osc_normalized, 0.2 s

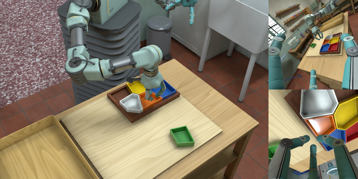R 492 -351 114, 2 15 -99, -3 99 15, 21, tips 0 -19 146, 16 9 146, -16 9 146. L 440 92 295, 11 -99 -7, -99 -10 -11, 142, tips 0 82 147, 71 -41 147, -71 -41 147. Base. Camera 858 -1209 1038, -34 64 -69, 88 47 0

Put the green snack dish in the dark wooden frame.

[0.320, -0.115, -0.067, -0.100, -0.028, 0.390, 0.70, 0.000, 0.000, 0.000, 0.000, 0.000, 0.000, 0.000, 0.000, 0.000, 0.000, 0.000, 0.000, 0.000, 0.000, 0.000, -1.00, 0.000, 0.000, 0.000, 0.000, 0.000, 0.000, 0.000, 0.000, 0.000, 0.000, 0.000, 0.000]
